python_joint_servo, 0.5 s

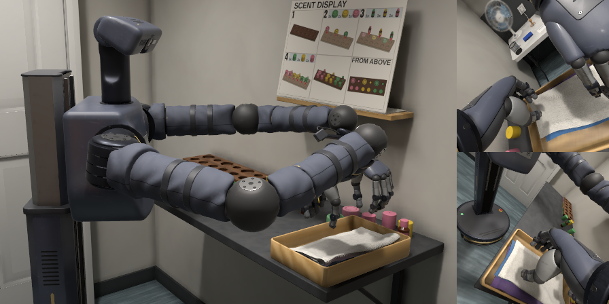R joints 83 41 -69 78 118 -100 -78, 522 -189 927, 0 0 -100, -52 85 0, 57, tips 15 11 125, 21 83 125, 4 83 126, -13 84 122, -28 85 109. L joints 92 0 -82 50 92 -61 -10, 657 -111 927, 0 0 -100, -53 85 0, 25, tips 15 -27 125, 21 -68 126, 4 -66 125, -13 -64 121, -27 -67 109. Torso joints 572. Base. Camera 217 -1249 1342, 8 97 -24, 100 -8 1
right.servo_j([1.445, 0.707, -1.200, 1.355, 2.067, -1.743, -1.367])
right.gripper.move(0.057)
right.move_thumb(0.015, 0.011, 0.125)
right.move_index(0.021, 0.083, 0.125)
right.move_middle(0.004, 0.083, 0.126)
right.move_ring(-0.013, 0.084, 0.122)
right.move_little(-0.028, 0.085, 0.109)
left.servo_j([1.599, 0.004, -1.429, 0.870, 1.603, -1.063, -0.169])
left.gripper.move(0.025)
left.move_thumb(0.015, -0.027, 0.125)
left.move_index(0.021, -0.068, 0.126)
left.move_middle(0.004, -0.066, 0.125)
left.move_ring(-0.013, -0.064, 0.121)
left.move_little(-0.027, -0.067, 0.109)
torso.move(0.572)
base.move(0.000, 0.000, 0.000)

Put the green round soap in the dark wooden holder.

left.gripper.move(0.096)
left.move_thumb(0.015, 0.012, 0.123)
left.move_index(0.024, -0.106, 0.124)
left.move_middle(0.006, -0.106, 0.125)
left.move_ring(-0.010, -0.040, 0.071)
left.move_little(-0.021, -0.038, 0.063)
